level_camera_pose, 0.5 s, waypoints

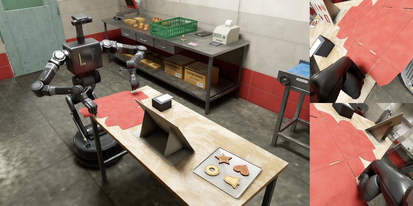R -502 1044 1655, 3 100 -2, 87 -3 -49, 0, tips 21 44 80, 16 55 126, 6 43 74, -10 40 67, -22 39 60. L -231 1021 2014, -8 96 29, -25 -30 92, 0, tips 21 -44 81, 17 -50 125, 6 -44 75, -10 -40 66, -22 -39 60. Base. Camera 1879, -2 50 86, 100 4 0
R374761664503600498587497451000t500500500i500500500m500500500r500500500l500500500 L442755754492596529475470592000t500500500i500500500m500500500r500500500l500500500 B500500500

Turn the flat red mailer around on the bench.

R374762663502600498587497451000t500500501i499503500m500501500l501499500 L457753731501600501468500595000i500501500m500500501r500500501l500501501 B500501500
